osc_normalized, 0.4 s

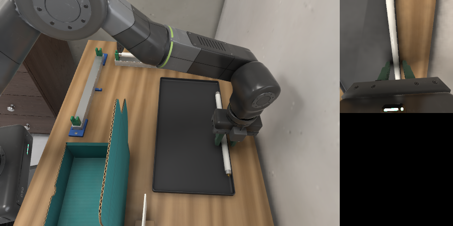R 732 -79 24, 0 0 -100, 96 -28 0, 34. Camera 462 -330 567, 20 56 -80, 97 -25 7

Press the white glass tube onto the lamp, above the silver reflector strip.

[-0.003, 0.004, -0.034, 0.000, 0.000, 0.000, 0.38]
